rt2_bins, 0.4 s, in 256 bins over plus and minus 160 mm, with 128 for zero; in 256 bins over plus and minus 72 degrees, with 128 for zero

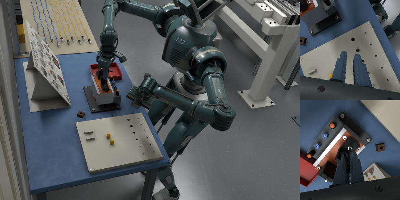R 450 12 170, 0 1 -100, 58 81 0, 5. L 368 220 156, 0 -48 -88, -77 57 -31, 14. Base. Camera 821 1250 1155, -34 -68 -65, -93 34 13

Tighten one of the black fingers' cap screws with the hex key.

0 128 128 128 127 128 43 255 128 128 128 128 128 128 223 128 128 128
